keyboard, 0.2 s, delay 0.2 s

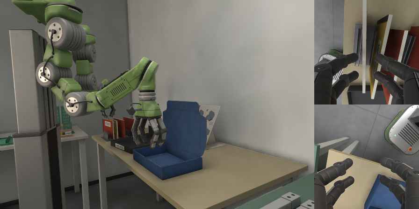R -36 187 721, 0 100 0, -76 0 65, 46, tips 18 -31 146, 18 31 146, -18 31 146, -18 -32 146. L -406 197 1688, 0 100 0, 81 0 58, 29, tips 18 22 147, 18 -22 147, -18 -22 147, -18 22 147. Base. Camera 388, 0 7 100, 100 4 0

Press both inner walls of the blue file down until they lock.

R> d24 f13 w29 q11 L> w1
